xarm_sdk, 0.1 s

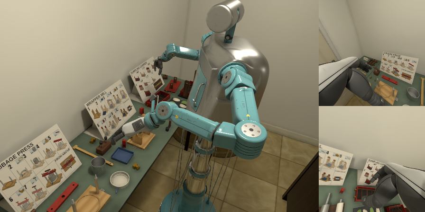R 299 -480 414, 10 5 -99, 45 -89 0, 30, tips 15 16 124, 15 78 125, 6 43 75. L 447 346 528, 25 -44 -87, -87 -49 0, 96, tips 15 12 123, 21 -106 124, 4 -106 125. Base. Camera 385 1071 1175, -6 -82 -56, -100 3 7
right.set_servo_cartesian([299.0, -480.1, 413.5, -179.8, -6.3, 26.6])
right.set_gripper_position(265)
right.move_thumb(15.1, 15.6, 124.1)
right.move_index(15.0, 77.6, 125.2)
right.move_middle(6.1, 43.5, 74.7)
left.set_servo_cartesian([447.4, 345.7, 527.9, 179.8, -30.1, -60.3])
left.set_gripper_position(850)
left.move_thumb(15.2, 12.0, 123.1)
left.move_index(21.2, -105.6, 124.2)
left.move_middle(4.1, -106.2, 125.3)
base.move(0.0, 0.0, 0.0)

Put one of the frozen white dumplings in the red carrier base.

right.set_servo_cartesian([299.9, -479.7, 406.5, -179.8, -6.2, 26.6])
right.move_thumb(15.3, 15.3, 124.0)
right.move_index(14.6, 77.9, 125.2)
right.move_middle(6.1, 43.7, 75.1)
left.set_servo_cartesian([448.3, 346.2, 520.9, 179.7, -30.1, -60.3])
base.move(-0.1, -0.1, 0.0)
